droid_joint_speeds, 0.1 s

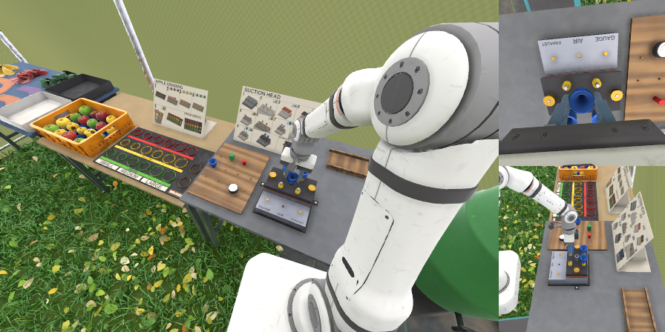R joints -19 16 124 0 40 26, 449 135 173, 0 0 -100, 12 99 0, 40. Torso joints 530. Base. Camera -3 172 737, 62 19 -76, 29 -96 0

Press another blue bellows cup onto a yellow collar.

[0.19, -0.03, 0.16, 0.00, -0.14, -0.19, 0.73, 0.000, 0.000, 0.000, 0.00]
